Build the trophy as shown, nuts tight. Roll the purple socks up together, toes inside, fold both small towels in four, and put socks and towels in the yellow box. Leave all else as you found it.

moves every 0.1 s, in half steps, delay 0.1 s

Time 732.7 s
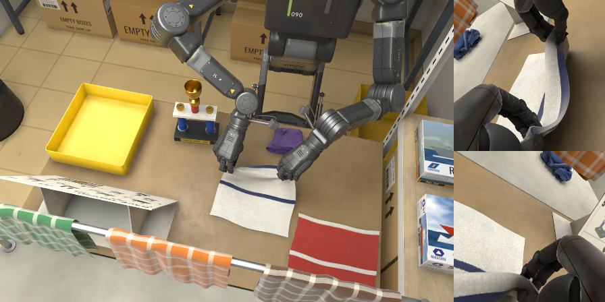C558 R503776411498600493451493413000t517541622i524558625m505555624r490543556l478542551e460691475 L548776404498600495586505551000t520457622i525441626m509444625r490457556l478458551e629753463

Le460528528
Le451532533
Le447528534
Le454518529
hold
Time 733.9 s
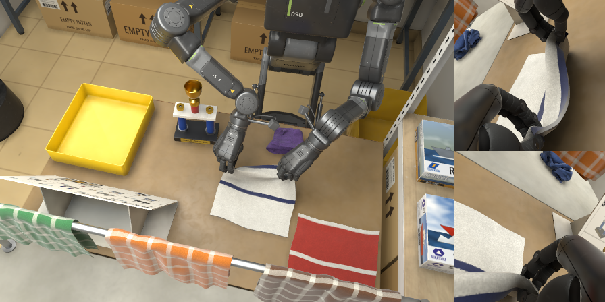C558 R503777411498600493451493413000t517541622i524558625m505555624r490543556l478542551e460691475 L548776404498600495586505551000t520457622i525441626m509444625r490457556l478458551e617759471

R516498497 L516498497 B499495498
R517498495e516498487 L518498497 B498493498
R521496494500498500500e521496484 L522496496 B498492497
R527496491 L528496495500498500500 B498490497
R533498490 L533496492 B498488496
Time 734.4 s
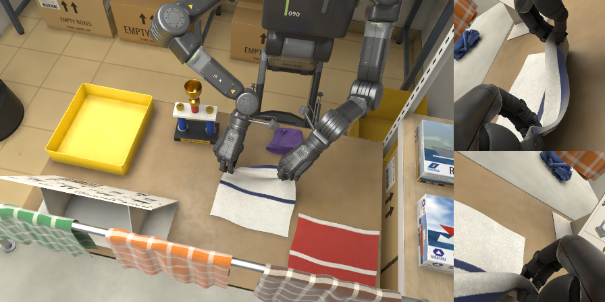C558 R504777411498600493451493413000t517541622i524558625m505555624r490543556l478542551e459691475 L548776404498600495586505550000t520457622i525441626m509444625r490457556l478458551e616759472

R535500489500498500500 L537500491500498500500 B498487496
R536498487 L537498491 B498486495
R540496486 L541498490500498500500e519506502 B497485495
R542496485498498500500e536502476 L543498489 B497484495
R544496487 L543498491500498500500 B497484495
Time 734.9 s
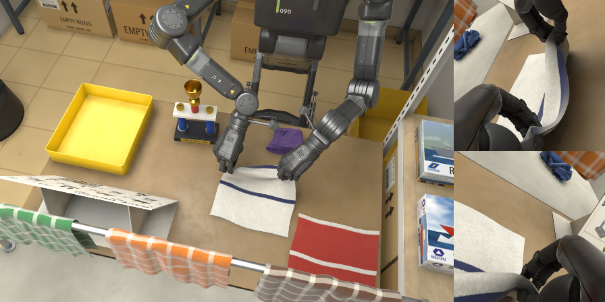C558 R503777411498600494450494413000t517541622i524558625m505555624r490543556l478542551e458692474 L548776404497600494586505550000t520457622i525441626m509444625r490457556l478458551e614759474

R542496485500498500500 L543498489500496500500 B497484495
R542500487500498500500 L543500489 B497484495
R542498487 L543498489 B497485495
R538498487500498500500 L539496489500498500500 B497486496
R536498488500496500500 L537496490 B497487496
